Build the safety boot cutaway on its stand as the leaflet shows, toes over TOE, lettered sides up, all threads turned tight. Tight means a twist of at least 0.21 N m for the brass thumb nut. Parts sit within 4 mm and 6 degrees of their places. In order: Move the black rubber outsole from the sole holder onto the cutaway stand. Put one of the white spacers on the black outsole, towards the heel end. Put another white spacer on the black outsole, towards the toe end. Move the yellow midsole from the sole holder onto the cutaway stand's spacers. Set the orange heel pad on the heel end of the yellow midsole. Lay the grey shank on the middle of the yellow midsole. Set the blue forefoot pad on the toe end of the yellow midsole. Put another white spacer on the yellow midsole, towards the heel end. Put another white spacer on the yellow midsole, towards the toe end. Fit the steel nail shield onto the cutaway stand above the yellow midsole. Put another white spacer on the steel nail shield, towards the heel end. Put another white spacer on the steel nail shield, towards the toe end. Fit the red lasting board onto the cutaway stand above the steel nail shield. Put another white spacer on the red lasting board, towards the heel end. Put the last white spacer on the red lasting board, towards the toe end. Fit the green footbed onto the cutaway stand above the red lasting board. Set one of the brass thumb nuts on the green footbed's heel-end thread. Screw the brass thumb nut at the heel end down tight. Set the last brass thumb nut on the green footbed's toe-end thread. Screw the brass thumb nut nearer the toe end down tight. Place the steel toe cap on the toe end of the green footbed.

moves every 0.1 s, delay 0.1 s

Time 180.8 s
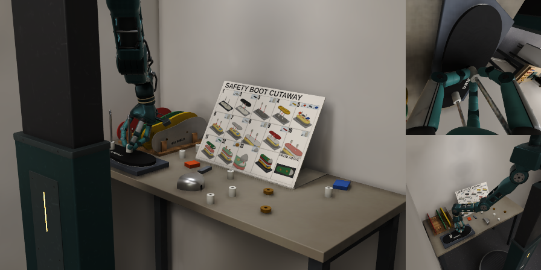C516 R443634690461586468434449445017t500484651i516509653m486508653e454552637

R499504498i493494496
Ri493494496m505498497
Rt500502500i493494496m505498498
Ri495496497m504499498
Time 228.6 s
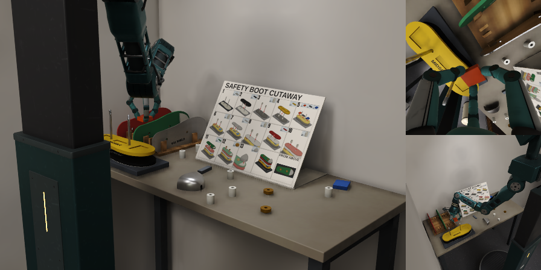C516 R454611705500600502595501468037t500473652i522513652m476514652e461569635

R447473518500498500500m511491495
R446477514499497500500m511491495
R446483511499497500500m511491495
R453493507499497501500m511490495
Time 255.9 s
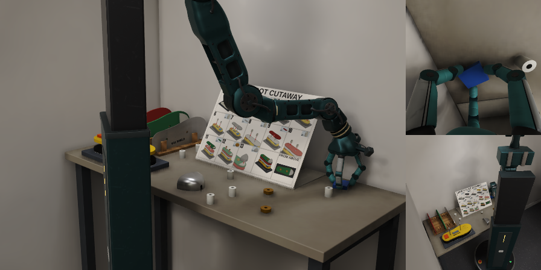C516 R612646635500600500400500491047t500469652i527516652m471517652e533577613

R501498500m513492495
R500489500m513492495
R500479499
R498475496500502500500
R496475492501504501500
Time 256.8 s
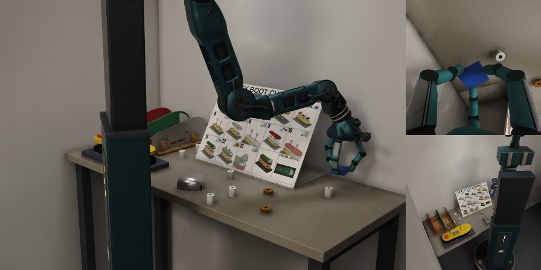C516 R607631628499600503400499507047t500469652i527516652m471517652e528579610

R466488482506523504500m513491495
R463490488507524504500m513491495
R459492496508525505500m513491495
R456494503509525505500m513490495
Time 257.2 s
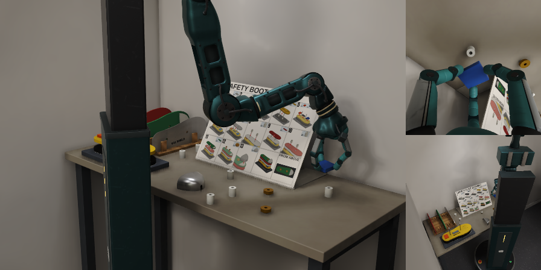C516 R593626622497599513408492539047t500469652i527516652m471517652e518582606

R452495513511526505500m513490495
R450496521513527505500m512490495
R450497529515527506500m512490495
R450498535515527506500m512490495
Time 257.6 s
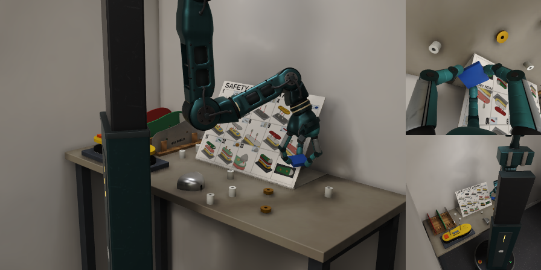C516 R576624627498596528426480565047t500469652i527516652m471517652e504583603

R451498540515525507500m512490495
R453498543516524507500m512490495
R455499545516523507500m512490495
R456500546516523508500m512490495
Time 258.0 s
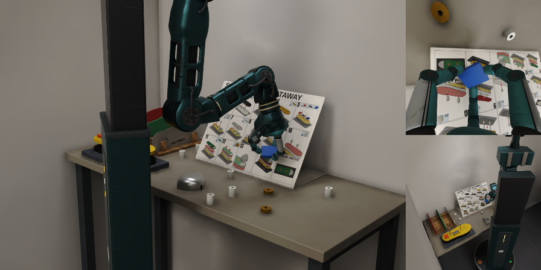C516 R556623642505588547456459580047t500469652i527516652m471517652e492583596

R457500545515523509500i490494496m512490495
R459500543514522510500m512489495
R460500540512522511500m512489495
R460500537511523512500m512489495
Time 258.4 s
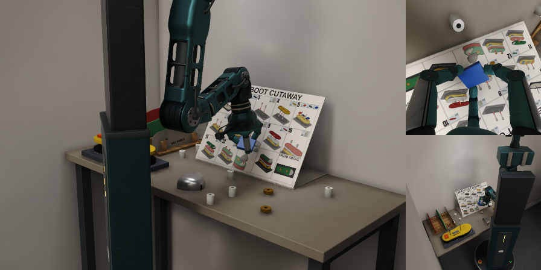C516 R537622663515577562492438578047t500469652i527515652m471517652e490582588

R460500535509524513500m512489495
R459499532508524514500m512489495
R458499529506525515500m512489495
R456498525504526516500m512489495
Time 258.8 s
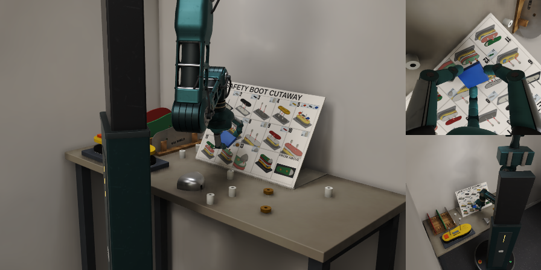C516 R524622674523573564525432569047t500469652i527515652m471517652e497582587

R453497522502527517500m512489495
R451495518500528518500m512489495
R448493514498528519500m512489495
R445491511495528520500m512489495
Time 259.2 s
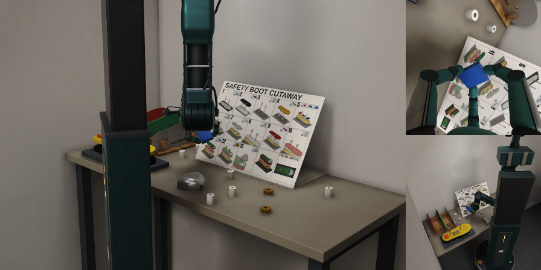C516 R506621682531577555562439550047t500469652i527515652m471517652e501583595

R442488506493529520500i491495497m512489495
R439484503491529520500m512488495
R439480499489529520500m512488495
R440476497488528520500m512488495
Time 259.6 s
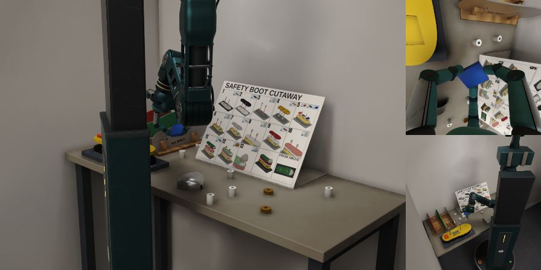C516 R480615684527591532592466518047t500469652i527516652m471517652e499583608

R443473496487526520500m512488495
R448473496487524518500m512488495
R458477497489520515500m512488495
R468484498491516512500m512488495
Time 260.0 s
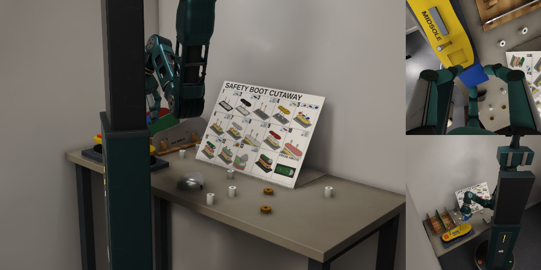C516 R460606681512599511599489490047t500469652i527516652m471517652e493581621

R481496499494510508500m512488495
R491508499497505505500m512488494
R497522499499502502500m512488494
R500531500m512488494
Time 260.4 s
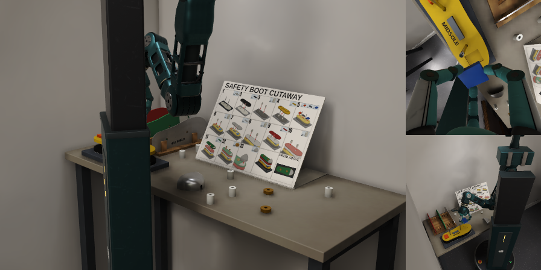C516 R450604680501600500597499475047t500469652i527516652m471517652e491580624

R500536500m512488495
R501537500i492495497m512488495
R500531500m512488495
R501523500m512488495
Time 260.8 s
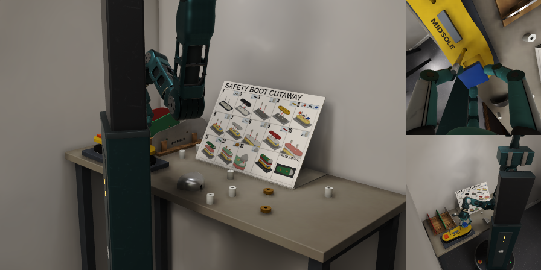C516 R450620680501600500597499474047t500469652i527516652m472516652e493581619

R500513500m512488495
R500506500m512488495
Rm512487495
Rm512487495
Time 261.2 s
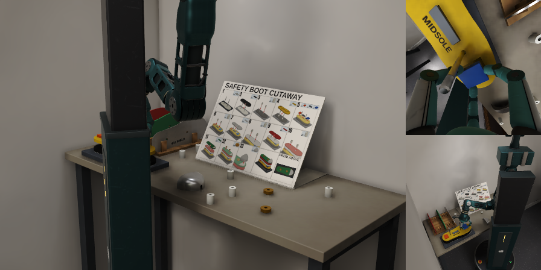C516 R450625680500600500597500474047t500469652i527516652m472516652e494582618

R500500500t499512496m512487495
Rm512487495
Rm512487494
Rm512487494
Rm512487494
Rm511487495
R500501500500500501500i492495497m511487495
R502506500501500503500m511487495
R503511500502500506500m511487495
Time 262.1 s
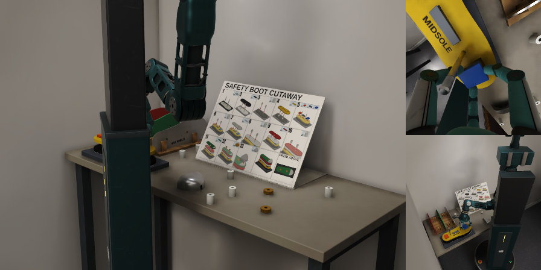C516 R450625681499600500597501474047t500469652i527516652m472516652e494582617

R503511499501499505500m511487495
R503508500i493495497m511487495
R503504500m511487495
R503502500i493495498m511487495
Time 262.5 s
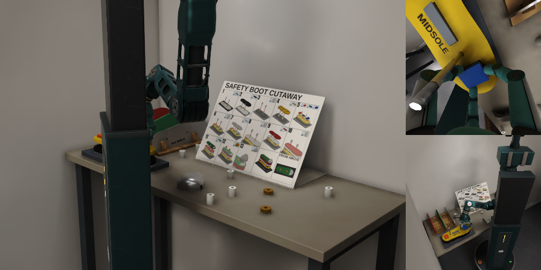C516 R451629680494600501597506475047t500469652i527516652m472516652e496582615

R501501500500500498500t499511496m511487495
R500501500500500496500t499511496m511487495
R498501500500500496500t499511496m510487495
R497501500500500497500m510487495
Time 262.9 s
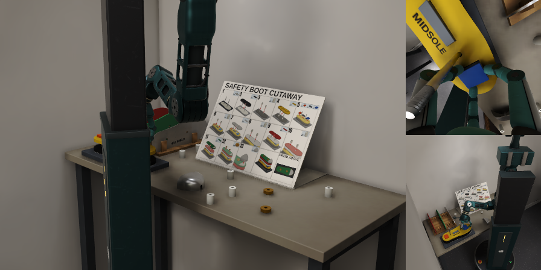C516 R452629681497600501597503475047t500469652i527516652m472516652e496582615

Rm510487495
Rm510487495
Rm510487495
Rm510487495
Rt500508497i495497498m508491497
Rt500503499i498499499m503497499
Rt500499500i501500500m499500500
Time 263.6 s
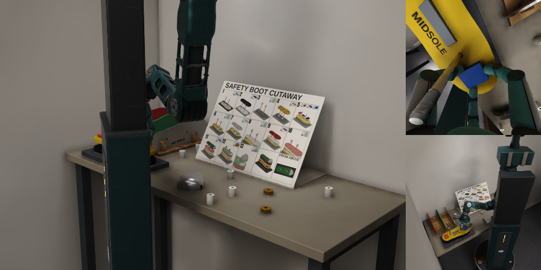C516 R451630681500600501597501475047t500469652i527516652m471517652e495582616

Rt500499500i501501500m499501500
Rt500498500i502501500m499501500
Rt500498500i502501500m498501500
Rt500497500i503502500m497501500
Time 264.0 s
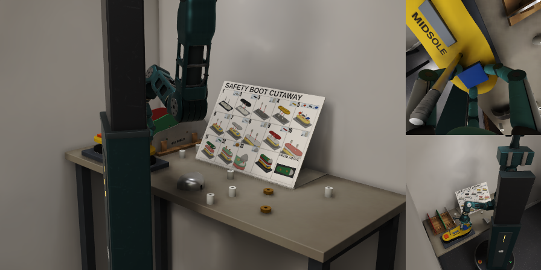C516 R451630681500600501597501475051t500467652i529517652m470518652e495582616

Rt500498500i502501500
Rm497502500
hold
R500499500
R500490500
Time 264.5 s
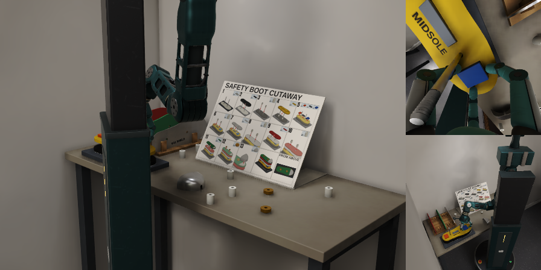C516 R451630681500600501597501475057t500464652i531518652m467519651e495582616

R500479500
R500468500t500499500i501501500m501499500
R500460500
R500456500t500499500m501499501
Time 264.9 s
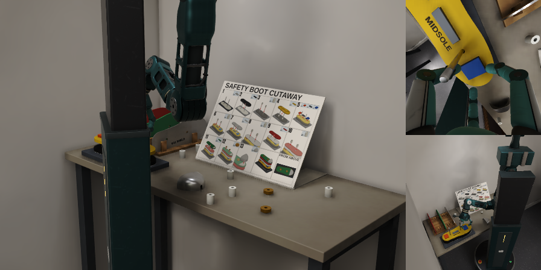C516 R451620681499600502597501475058t500464652i532518652m467519652e495582617

R500457500t500499500
R502465501i501500501
R506474503500499499500
R514488506501496498500
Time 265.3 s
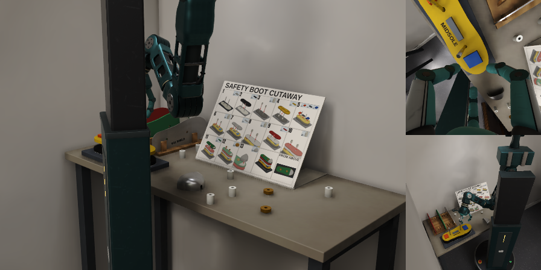C516 R451604681499600502597501475059t500463652i533519652m467519652e492580623

R522500511503494497500
R530515517503491496500
R535525522502488496500
R537533526500486496500
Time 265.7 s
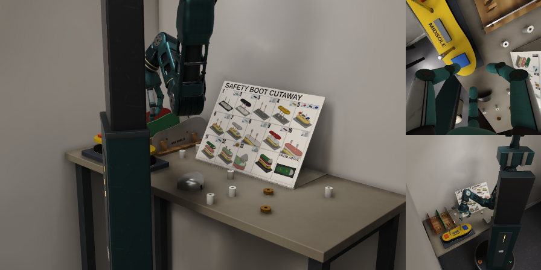C516 R459604685503600505598498483059t500462652i533519653m467519652e493580625

R537537529499486498500
R537538531498486500500
R536536532497487501500
R533533530497489502500
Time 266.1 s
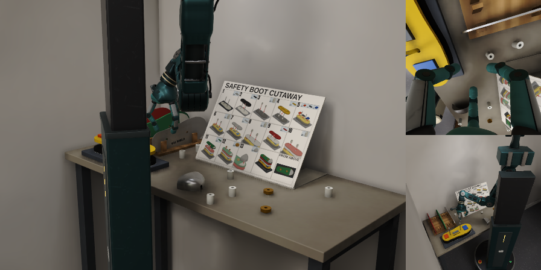C516 R475619696505600504600495502059t500462652i533519653m467519652e498578631

R529531526497492503500
R519526516498495503500
R509520508
R503512502500499500500
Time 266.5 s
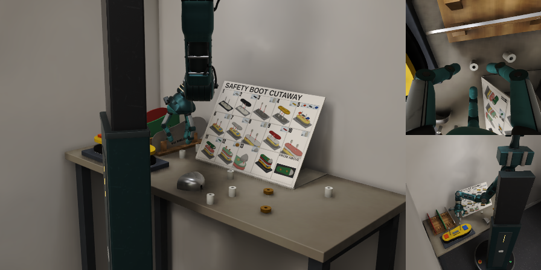C516 R486633707500600500599500515059t500462652i533519653m467519652e502573643

hold
R500501500
hold
hold
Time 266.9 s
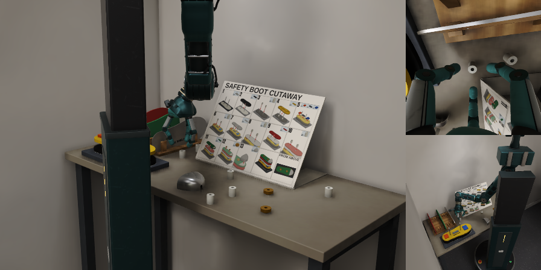C516 R487635707500600500599500515059t500462652i533519653m467519652e502572644

hold
hold
R499509498t500502500i497498500m502499500
R499518497t500508500i495497500m507496500
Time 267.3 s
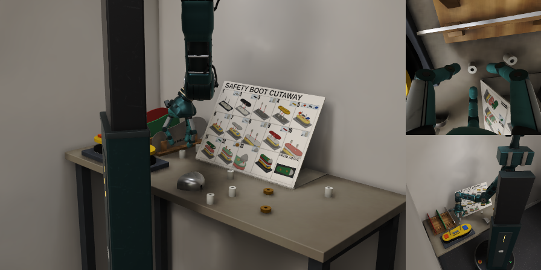C516 R487635707500600500599500515059t500462652i533519653m467519652e502572644

R499522498t500510500m506497500
R500520500t500504500i495497500
R500512500t500503500i495497500m504498500
R500505500i496498499m503498499
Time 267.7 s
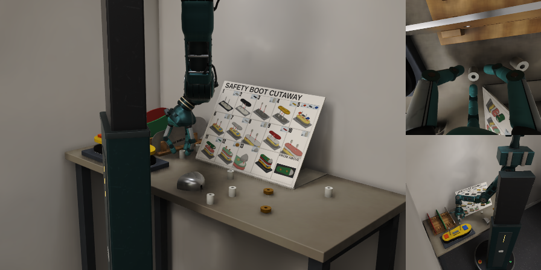C516 R487642707500600500599500515045t500471652i528516653m473516652e502572645

R500500500t500506498i493496497m508496497
Rt500501500i498499500m501499500
Rt500503499i495497499m504497499
Rt500502501i499499501m501500501
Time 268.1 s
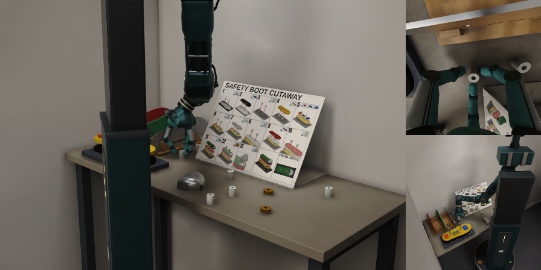C516 R487644707500600500599500515035t500474652i522513652m478513651e502572645

Rt500503501i497498501m502499501
Rt500503501i498499501m502499501
Rt500504501i496498501m503498501
Rt500505500i496497500m504498500
Rt500505500i495497500m504498500
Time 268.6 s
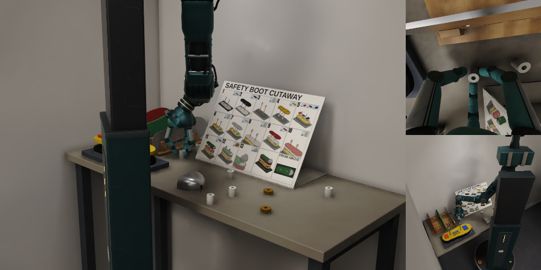C516 R487644707500600500599500515027t500478653i519511653m481511652e502572645

Rt500506500i495497500m504497500
Rt500505500i495497500m504498500
Rt500501499i498499499m501499499
Rt500505497i493496495m507496496
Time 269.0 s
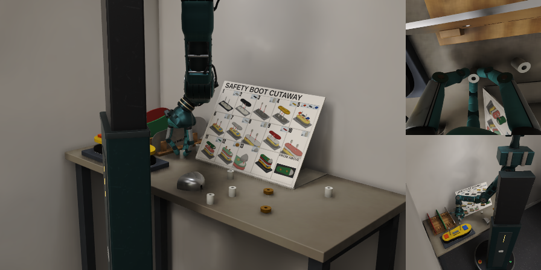C516 R487644707500600500599500515018t500483653i515508654m484509653e502572645

Rt500509495i488493492m512493493
R500498500t500511495i486492492m514492493
R500489500
R499478500
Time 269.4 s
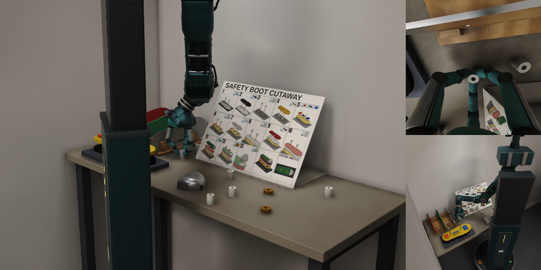C516 R487643707500600500599500515016t500484652i513508652m485509652e502572645

R496470499
R491465498500499500500m513492493
R477463496500498500500
R462463494500498500500
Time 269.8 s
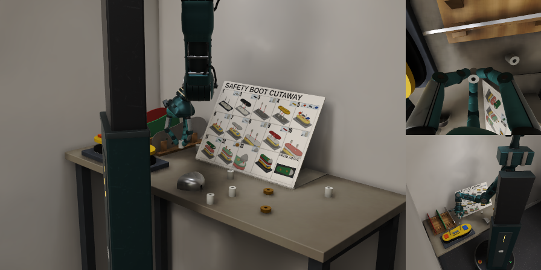C516 R485632706500600500599500516016t500484652i513508652m485509652e502573643

R450466493499498499500
R445467494
R443466498499500499500
R444465501499501499500
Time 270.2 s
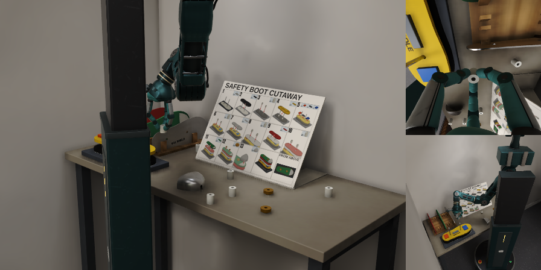C516 R467618704501600500598499518016t500484652i513508652m485509652e494573643

R445463504
R446462505500501500500
R448461506500502501500
R451463505500502502500
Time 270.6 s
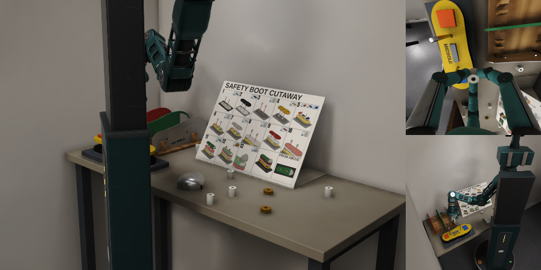C516 R444603705503600499598497517016t500484652i513508652m485509652e482566650

R459470505501501502500
R468481504501500502500
R479494502
R489504501
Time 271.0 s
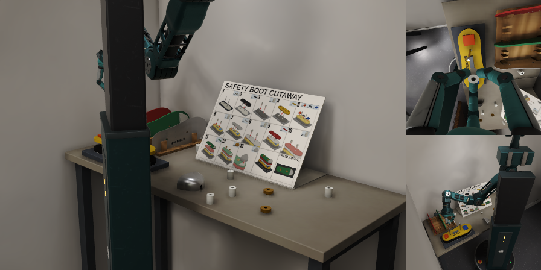C516 R428592707501600500599499516016t500484652i513508652m485509652e472558656

R496506501
R499503500
R500501500501500501500
hold
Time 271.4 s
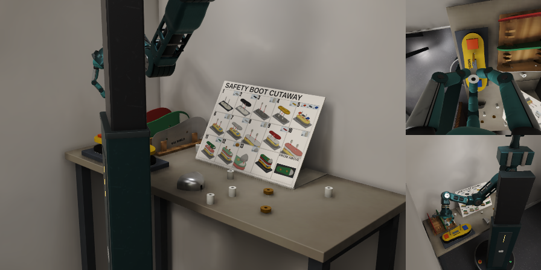C516 R423592707500600500599500516016t500484652i513508652m485509652e471557656

R500500500
hold
Ri487494493m514492492
hold
hold
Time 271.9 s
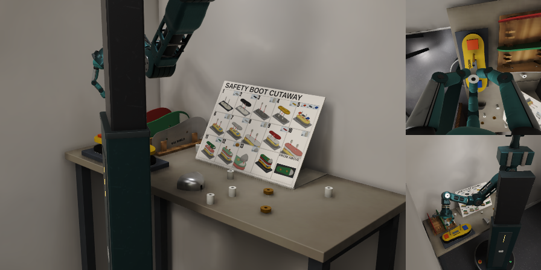C516 R423592707500600500599500516016t500484652i513508652m485509652e471558656

R500508500
R499516501
R499520500
R500518500
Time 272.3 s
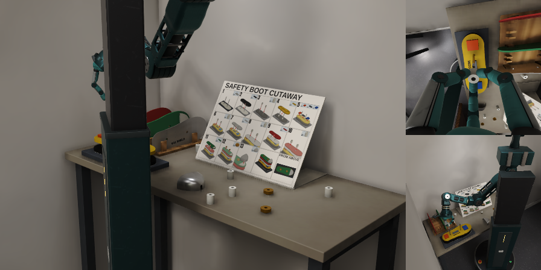C516 R423595708500600500599500516016t500484652i513508652m485509652e471558655

R500516500
R500512500
R500506500t500510495i487494494
hold
